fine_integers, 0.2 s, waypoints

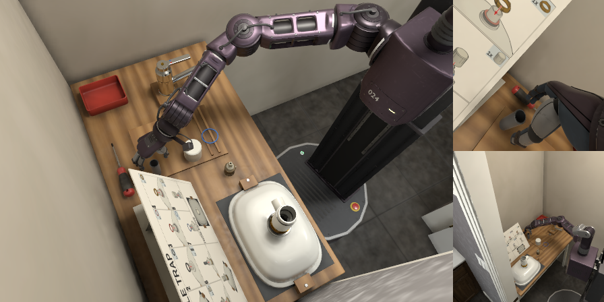R 657 -321 105, 0 0 -100, 97 -23 0, 63, tips 12 1 104, 20 77 105, 6 77 105, -8 34 56, -18 33 50. Camera 791 102 1021, -32 -31 -90, -77 63 6
65678,-32104,10474,24588,19552,29,6317,1210,115,10430,2027,7714,10547,575,7670,10534,-803,3395,5587,-1753,3313,5007

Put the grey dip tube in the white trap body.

65714,-32076,9279,24589,19554,29,5283,1310,715,10430,2027,7314,10547,575,7170,10534,-804,3395,5587,-1735,3314,5020
